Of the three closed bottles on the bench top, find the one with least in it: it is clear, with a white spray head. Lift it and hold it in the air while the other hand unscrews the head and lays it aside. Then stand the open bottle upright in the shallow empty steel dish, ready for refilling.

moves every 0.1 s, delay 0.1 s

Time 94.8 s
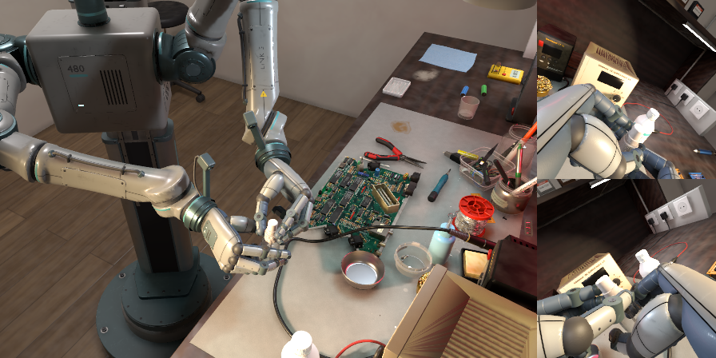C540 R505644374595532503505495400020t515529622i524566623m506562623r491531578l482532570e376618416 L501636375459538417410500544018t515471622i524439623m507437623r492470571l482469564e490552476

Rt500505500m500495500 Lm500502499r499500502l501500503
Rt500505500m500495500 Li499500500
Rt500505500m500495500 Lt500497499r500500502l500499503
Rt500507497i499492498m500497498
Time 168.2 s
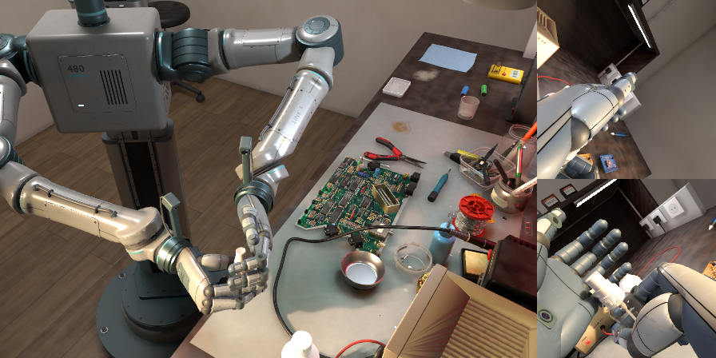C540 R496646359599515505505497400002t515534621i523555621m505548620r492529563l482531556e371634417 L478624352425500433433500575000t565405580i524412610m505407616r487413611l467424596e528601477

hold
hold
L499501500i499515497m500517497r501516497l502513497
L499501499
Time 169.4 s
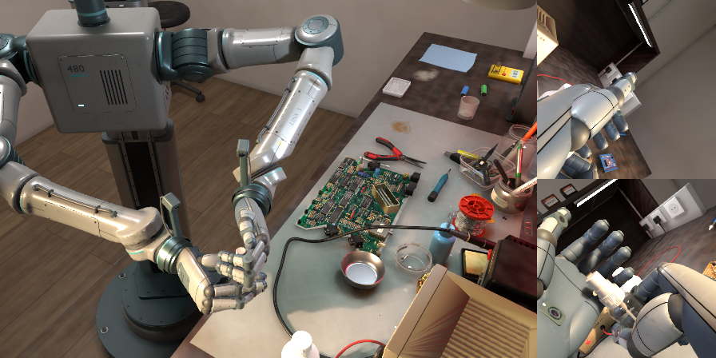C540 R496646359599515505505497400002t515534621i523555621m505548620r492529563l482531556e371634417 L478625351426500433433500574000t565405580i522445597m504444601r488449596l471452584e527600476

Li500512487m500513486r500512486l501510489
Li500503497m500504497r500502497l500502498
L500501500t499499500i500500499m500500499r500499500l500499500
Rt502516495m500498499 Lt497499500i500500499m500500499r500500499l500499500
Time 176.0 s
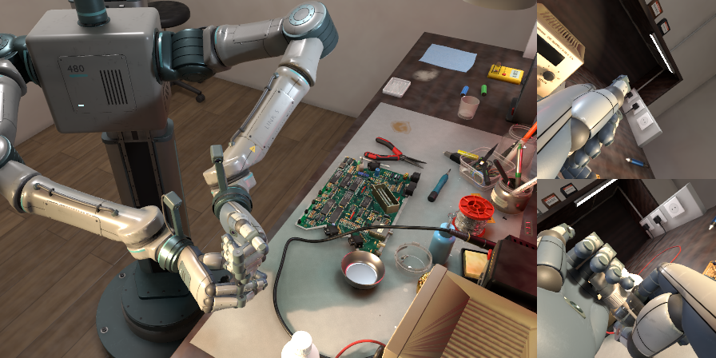C540 R497646360599516505505497400000t515537619i521552620m505547619r492529563l482530556e371634417 L480626348448499414414500552000t554400578i521470562m505471562r489471563l473465570e521590466

Lm500499495r500500496l500501498
Ri502480491 Lm500499495r500499496
Lr500499496l500501498
Lr500499496
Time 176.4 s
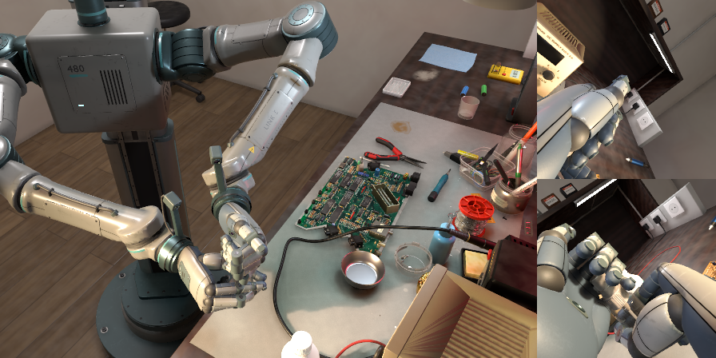C540 R497646360599515505505497400000t514536620i518554621m505546619r492529563l482530556e371633417 L480626347448500414414500552000t554400578i521470562m505472558r489472561l473466569e521590466

Rt503530485i499486494 Lr499499496l500500498
Ri498489495 L500500500r499499496l500500498
Lr500499496
Ri500485493 Lr500499496l500501498
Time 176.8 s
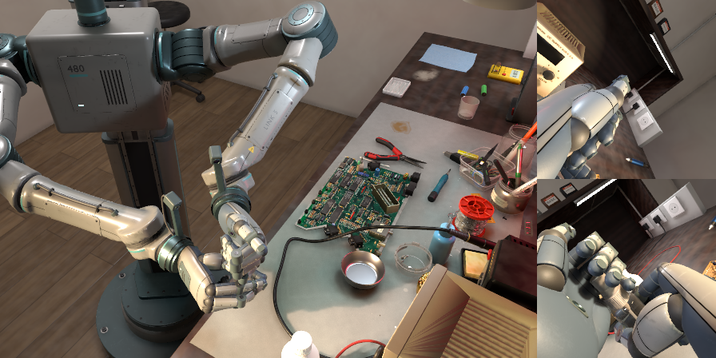C540 R497646360599516505505497400000t514537619i519552620m505546619r492529563l482530556e371633417 L480626347449500414414500551000t554400578i521470562m505473557r489473559l473466568e521590465

L499499500r500499496
L499499499r500499496
Ri499489495 L499500499r500499496l500500498
R499500499 Lr500499496
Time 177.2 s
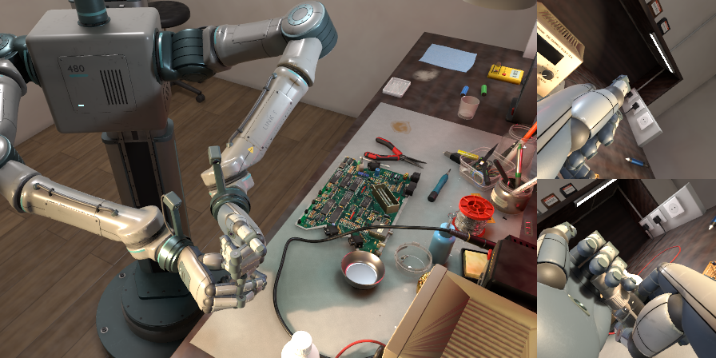C540 R496646359599516505505497400000t514537619i522550619m505546619r492529563l482530556e371633417 L479626347448500414414500552000t554400578i521470562m505473557r489473558l473467567e520589465

Lr500499496
Lr500499496l500500498
Lr500499496
Lr499499496
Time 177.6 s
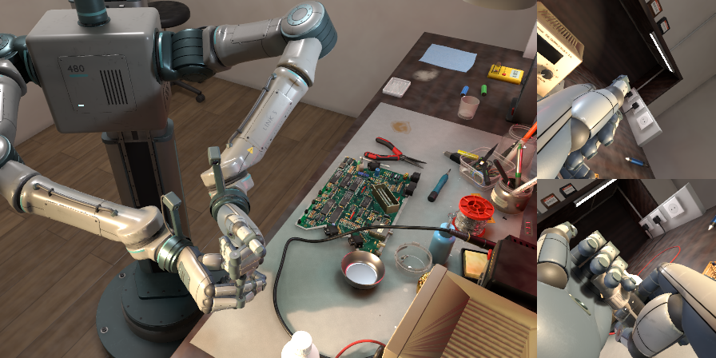C540 R496646359599516504505497400000t514537619i521551619m505547619r492529563l482530556e371633417 L479626347448500414414500552000t554400578i521470562m505473557r489474556l473467566e520589465

Rm499489493 Lr499499496l500500498
hold
L500500500r500499496
L499500499r500499496l500500498
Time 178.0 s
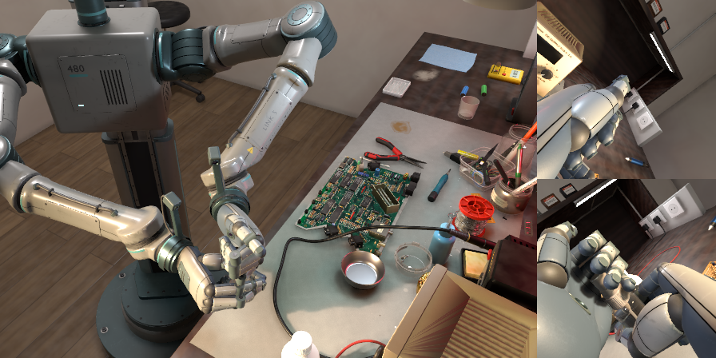C540 R496646359599516504505497400000t514537619i521550619m506546619r492529563l482530556e371633417 L479626347448500414414500552000t554400578i521470562m505473557r489474555l473467565e520589465

Lr500499496
Lr500499496
Lr500499496l500500498
Lr500499496
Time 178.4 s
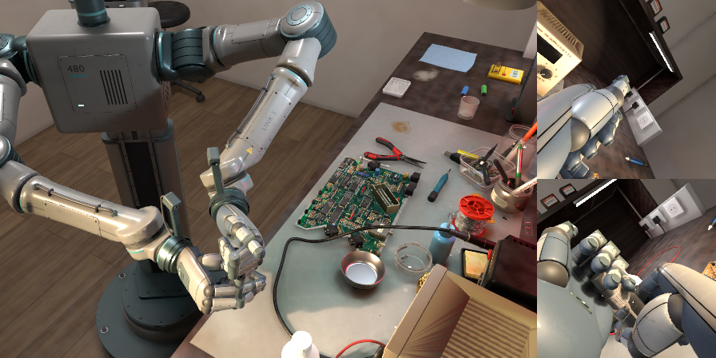C540 R496646359599515504505497400000t514537619i521550619m506546619r492529563l482530556e371633417 L479626346448500414414500552000t554400578i521470562m505473557r489475554l473467564e520589464

Lr500499496
Lr500499496l500500498
hold
Lr500499496
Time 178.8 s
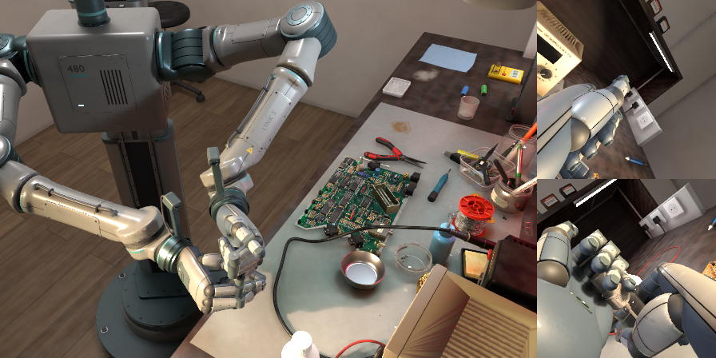C540 R496646359599515504505497400000t514537619i521550619m506546619r492529563l482530556e371633417 L479626346448500414414500552000t554400578i521470562m505473557r489475553l473467564e520589464

Ri500490496m499489492
hold
Lr499499496l500500498
Ri498494498 L502499499500496500500
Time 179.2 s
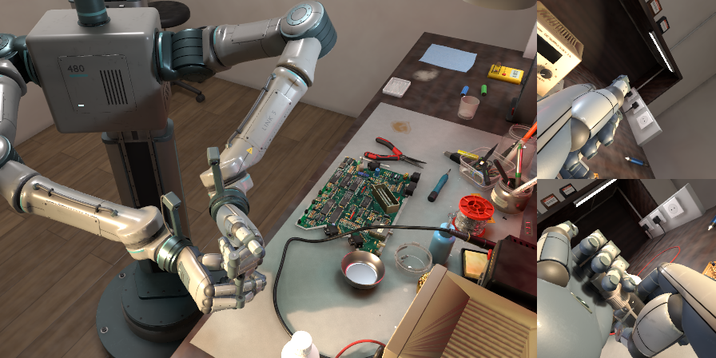C540 R496646359599515504505497400000t514537619i524550620m505547619r492529563l482531556e371633417 L479626347448500414414500552000t554400578i521470562m505473557r489475552l473467563e520589464

Ri497496499m499489493 L505499498500490500500
Rt504529485i497494498 L506500498500486500500r500499496
Ri496489496 L507500499500485500500
Ri496487495 L506500500500488500500l500500498
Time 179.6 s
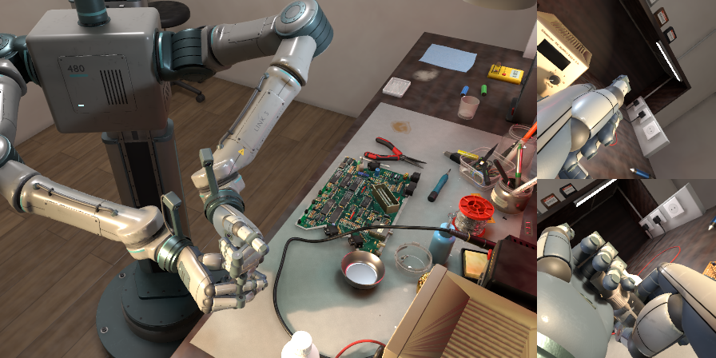C540 R496646359599516505505497400000t514537619i524554621m506547619r492529563l482531556e371633417 L481626346459500409409500541000t554400578i521470562m505473557r489475551l473467563e517586460

L503500500
Ri497486494 Lt499499500i500499498
Ri498484494 Li500499499m500499500r500499502l500499500
Lm500498499
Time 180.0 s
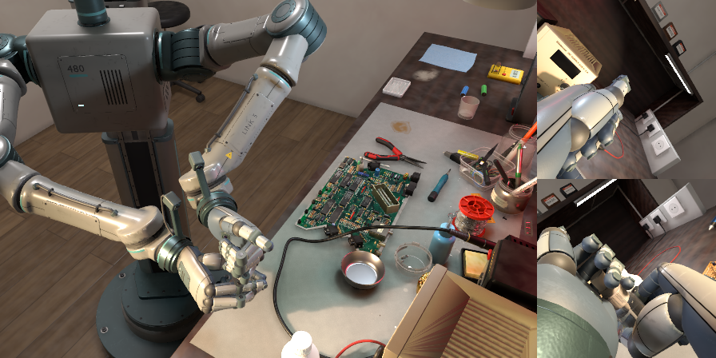C540 R497646359599516505505497400000t514537619i522554621m506547619r492529563l482531556e371633417 L483626345469499405405500531000t554400578i521470562m505473557r489475550l473468562e514584457

L501501501501497500500r500498501
L503501500501493500500t501500500i500498497m500498497r500499496l500500497
Ri498486494 L503500500501493500500
Lt500500499i500499498m500499497l500500498
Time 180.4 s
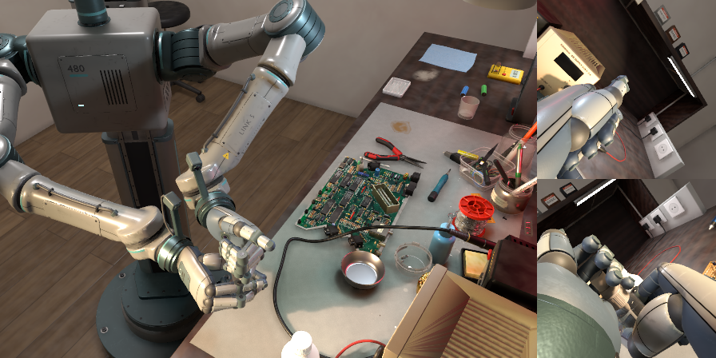C540 R497646359599516505505497400000t514537619i522553621m506546619r492529563l482531556e371633417 L484626345474500403403500526000t554400578i521470562m505472558r489475552l473467563e512583455

Ri497488495 Lm500499498
Ri496491496 Li500499501m500499501r500499503l500499501
L500500500500500500500i500499500m500499501
Rt505530485i498486494 L500500500
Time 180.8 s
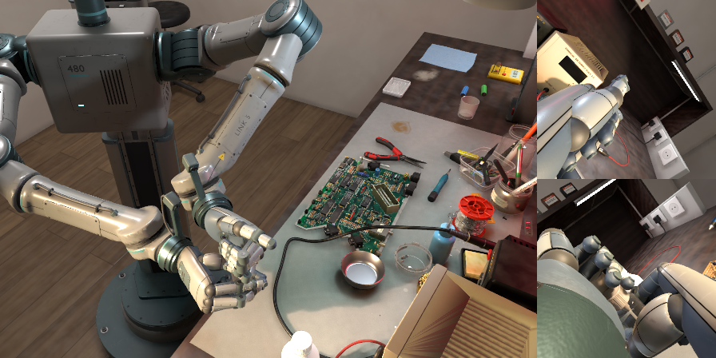C540 R497646360599516505505497400000t514537619i522553621m506546619r492529563l482531556e371633417 L484626345477500403403500523000t553399577i521470562m505473557r489475550l473468563e511583454

Rt504526488i498488495m499491494 Lt501501501i500499503m500498504r500499504l500499502
Rt503523491i498491497m499493496 Lt505502502i500494516m500492523r500493523l500495510
Rt503521491i497496498m499494496 Lt509504502i500484527m500479536r500481538l499486519
Rt502519492 Lt510504502i501476531m500472538r499475539l499487517
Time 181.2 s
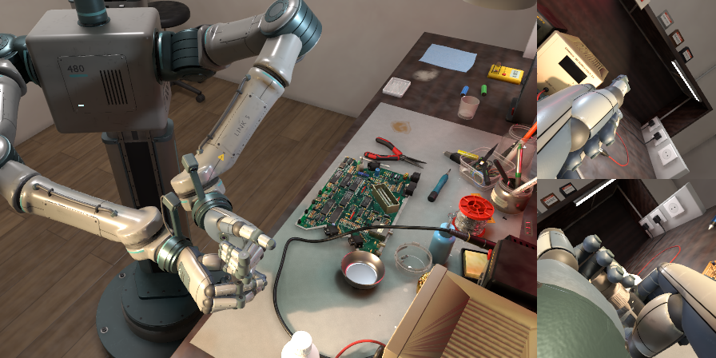C540 R496646359599516505505497400000t514537619i524552620m506547619r492529563l482531556e371633417 L484626345477500403403500523000t555400578i521468567m505471564r489474558l473466567e511583454

Rt501512497i498495499m499496498 Lr499480524l499490511
Rt500509498 Li501488511m500487512r499488511l499493506
Rm498496498 Li500494504m500494504r500492505l499495504
Rt501511497m498497498 Lm500497502
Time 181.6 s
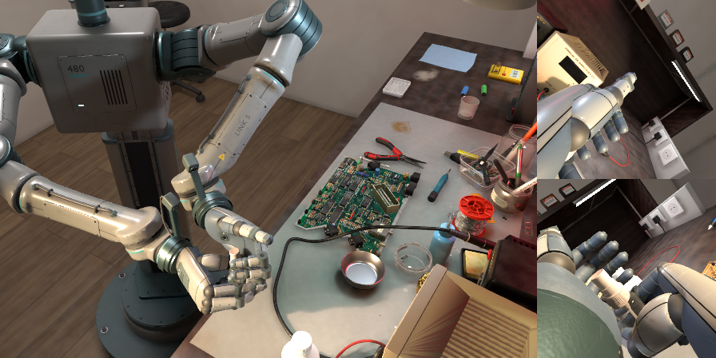C540 R496646359599515505505497400001t514536620i523555621m507547619r492529563l482530556e371634417 L484626345477500403403500523000t564404580i522445597m505444602r489451596l472453584e511583454

hold
Ri499495498m500499499
Rt502511497
hold
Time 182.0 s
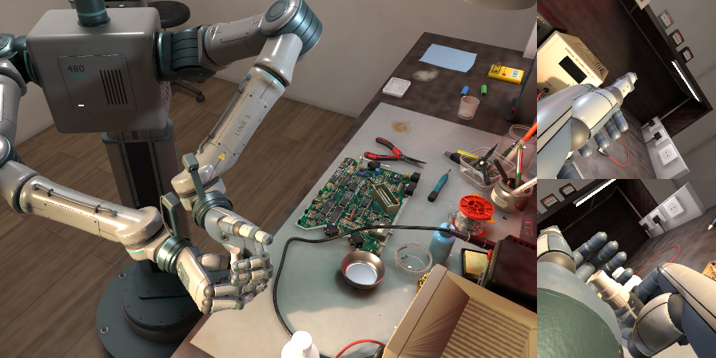C540 R496646359599515505505497400001t514535620i523555621m505548620r492529563l482530556e371634417 L484626345477500403403500523000t565404580i522442599m505441604r489445599l471449587e511583454

Rt502510497
hold
L500500501
L501500502
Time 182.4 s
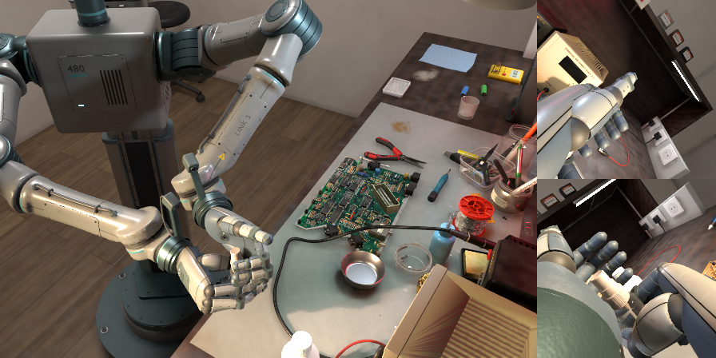C540 R496646359599515505505497400001t514535620i523555621m506548620r492529563l482530556e371634417 L484626345477500403403500523000t565404580i522442599m505441604r489445599l471449587e511583454

L502500502
hold
L500495501
L500487501
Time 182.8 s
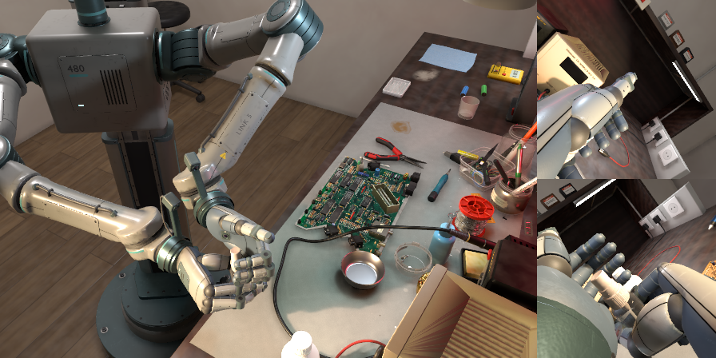C540 R496646359599515505505497400001t514535620i523555621m506548620r492529563l482530556e371634417 L485626345477500403403500523000t565404580i522442599m505441604r489445599l471449587e512583455

L500479502500501500500
L500474503500503500500
L501478506500508500500
L501489510500513500500
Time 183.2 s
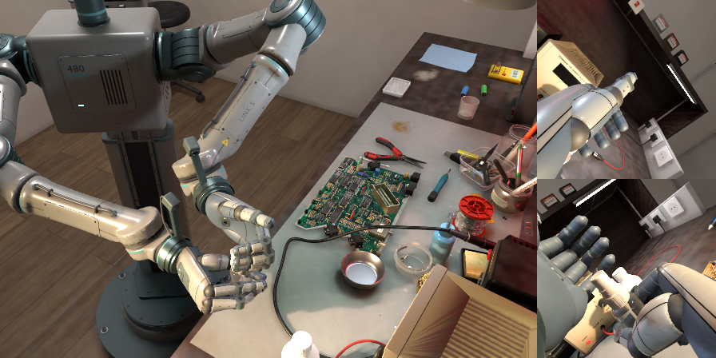C540 R496646359599515505505497400001t514535620i523555621m506548620r492529563l482530556e371634417 L485618346475500403403500525000t565404580i522442599m505441604r489445599l471449587e514581460

L502497512500516500500
L501500512500517500500
L500500511500516500500
L499500510500515500500
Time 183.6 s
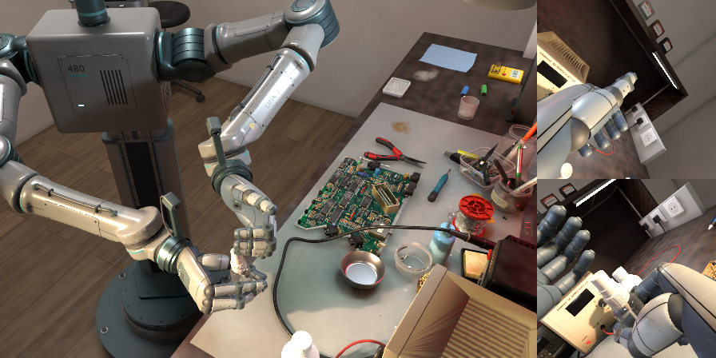C540 R496646359599515505505497400001t514535620i523555621m506548620r492529563l482530556e371634417 L484615351455500411411500545000t565404580i522442599m505441604r489445599l471449587e523589474

L499500508500511500500e512530521
L500500504500505500500
hold
hold
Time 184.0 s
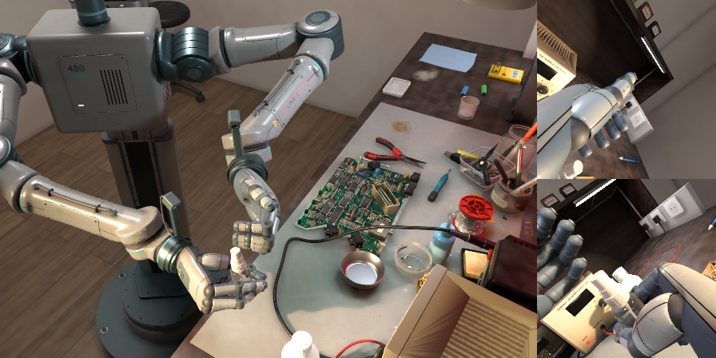C540 R496646359599515505505497400001t514535620i523555621m506548620r492529563l482530556e371634417 L484615355441500419419500559000t565404580i522442599m505441604r489445599l471449587e529600482

Li500499501
Lt506509506i500495508m500498503
Lt511535522i500482519m500490510r500505497l501502499
Lt496565538i501465521m501476516r501513491l503506496
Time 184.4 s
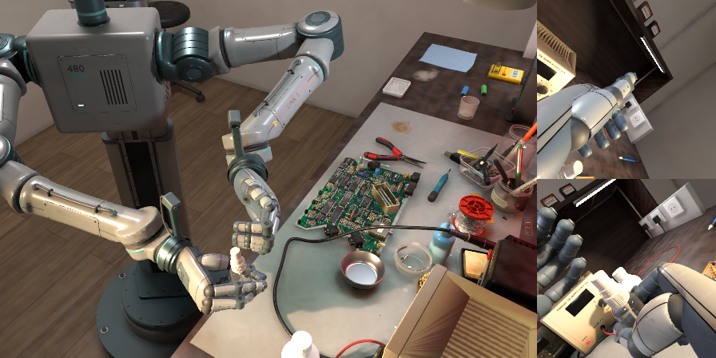C540 R496646359599515505505497400001t514535620i523555621m506548620r492529563l482530556e371634417 L484615355441500419419500559000t565405581i522441601m505441604r489445599l471449587e529600482

Lt462586538i502460512m501464515r501520484l506512492
Rt503511496 Lt442577522m501466509r502518483l509515487
Lt454547507r502511487
Lt473522497m500488501
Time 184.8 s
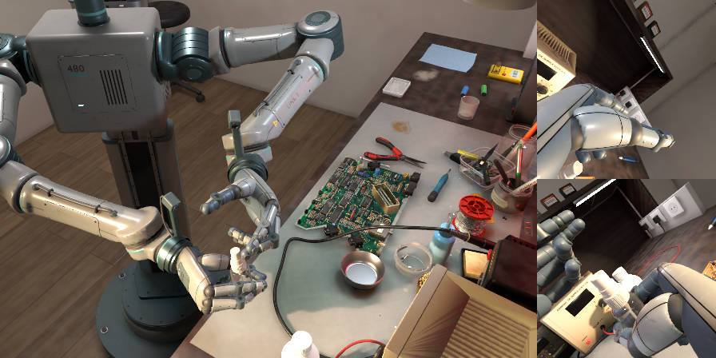C540 R496646359599515505505497400001t515536620i523555621m506548620r492529563l482530556e371634417 L484615355441500419419500559068t542487625i523401620m506407622r490464585l475461580e529600482

Lt491508497r501502497l504502496
Rt502509497 L501500501t495498498i500505501m500508500l503502497
L504501505502502499500t498490499i500511503m500512500e504514511
L509502509504503497500t499488500i500509503e506533518
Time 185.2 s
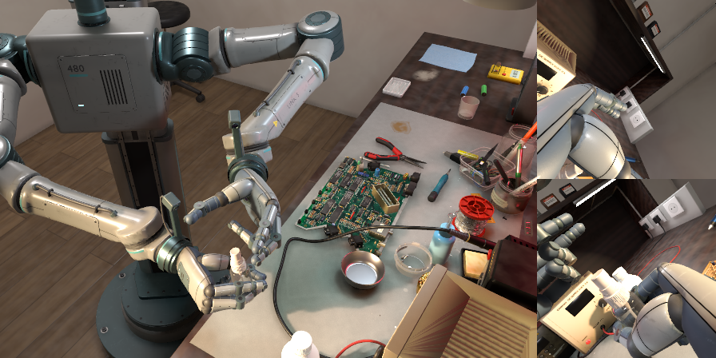C540 R496646359599515505505497400001t515536620i523555621m506549620r492529563l482530556e371634417 L484615355441500419419500559093t516508622i524398620m506397623r491469578l481467572e529600483

L509503512505503497500t500488500m500512500
L507504512505505497500t500489500i500513501m500512500e501560519
L507508513507508494500t500490500i500511501m500512500e497550518
L512515515510509491500t500492500i500513501m500511500
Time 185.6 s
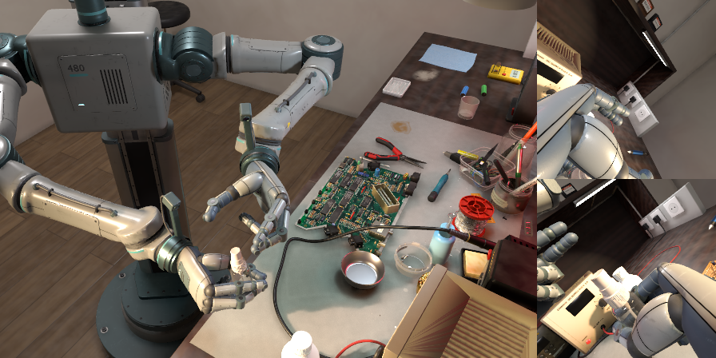C540 R496646359599515505505497400001t515536620i523555621m506548620r492529563l482530556e371633417 L487616360437507423422499563067t515494622i524409622m506413623r491469578l482468570e531620491

L512520513511509490500t500494500i500505500m500505500
L508522509510509489500t500495500i500504500m500504500
L505523504510508490500t500495500
L503521502509507491500t500500499i500503500
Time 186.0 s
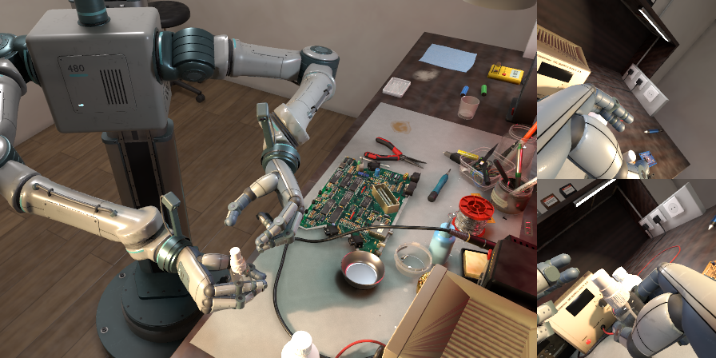C540 R496646359599515505505497400001t516536620i523555621m506548620r492529563l482530556e371634417 L492625365430530435432501573047t515484622i524421623m506423623r491469578l482468570e530624498

Rt501509497 L503518501507505492500t500499500i500503500
L502516501506504494500t500499500
L501509501504503497500
Lt500500499i500501500m500501500
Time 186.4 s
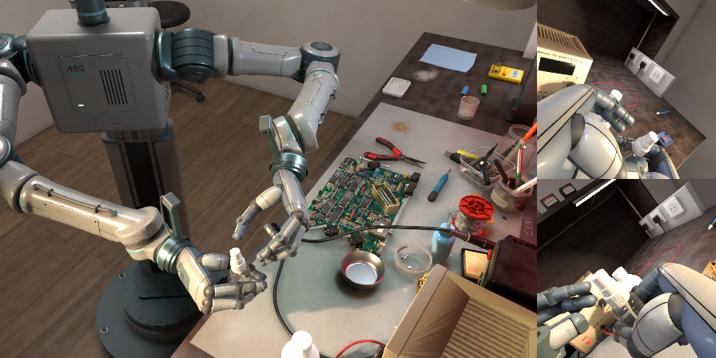C540 R496646359599515505505497400001t515536620i523555621m506548620r492529563l482530556e371634417 L493633366430543443437500578044t515483622i524424623m506424623r491469578l482468570e530623497

L500500500500500499500t500499500m501500500
hold
L500500500
Lt500498500i500503500m500503500
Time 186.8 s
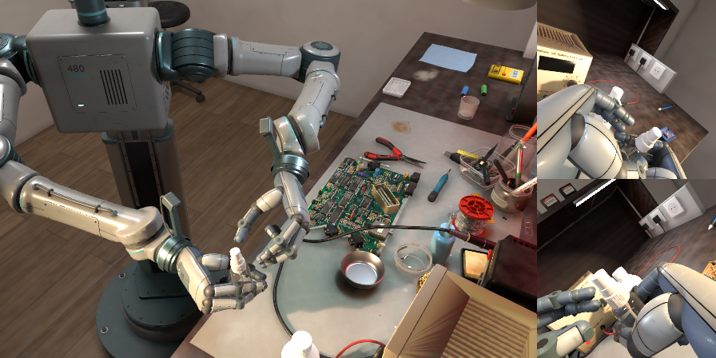C540 R496646359599515505505497400001t515536620i523555621m506548620r492529563l482530556e371634417 L493634366430544444437500578042t515482622i524424623m506424623r491469578l482468570e530623497

L498500497497500495500t500496499
L495500494494500490500t500498500i500502500
L492501492493500489500t500493499i500504500m500504499r500500499
L491501492494500490500t500499501i501500500m499500500r500500499
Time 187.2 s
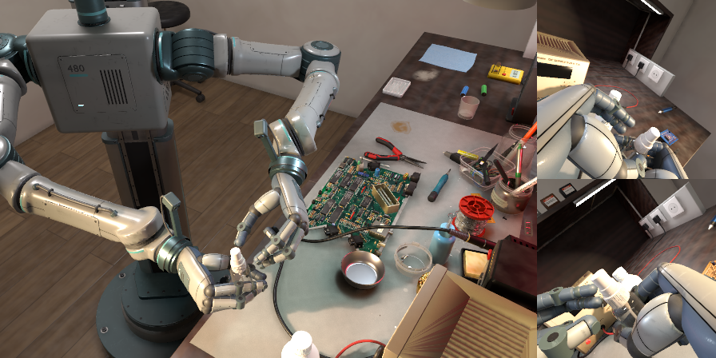C540 R496646359599515505505497400001t515536620i523555621m506548620r492529563l482530556e371634417 L492634364434547441438511578037t515479622i524427623m507427623r491469578l482468570e530621495

L491501492496500493500i500499500m500499500r499500500
L492502493498500497500i500498500r499500500
L495502496t500501500r499500500
Lr501500500
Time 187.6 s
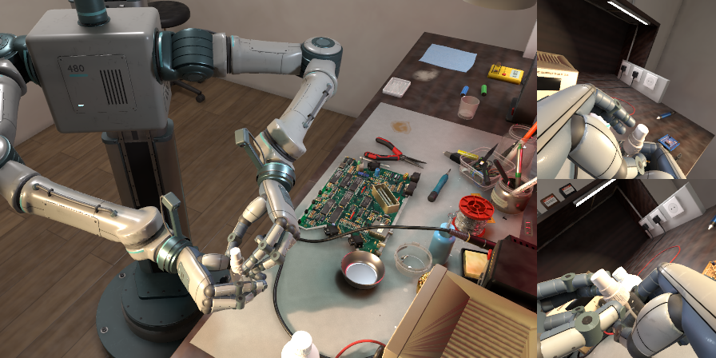C540 R496646359599515505505497400001t515536620i523555621m506548620r492529563l482530556e371634417 L488635362438549439440520577036t515478622i524427623m506427623r491469578l482468570e531618492

Rt500509498i499494498m500498500 L500500500r501500500
hold
Lt500496500i500505500m500504500
L499500500t500494500i500506500m500505500
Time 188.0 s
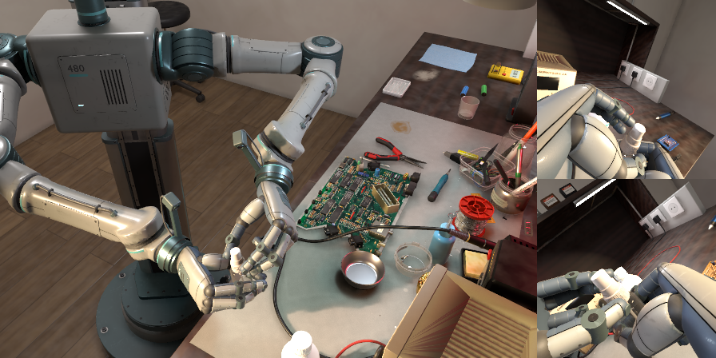C540 R496646359599515505505497400001t515536620i523555621m506549620r492529563l482530556e371634417 L488635361438549439440520577036t515478622i524427623m506427623r492469578l482468570e531617492

Ri499496499m500497498 L498500500i500507500m500505500
Lt500495500i500507500m500505500
Lt500495500i500506499m500505500
Li500506499m500505500
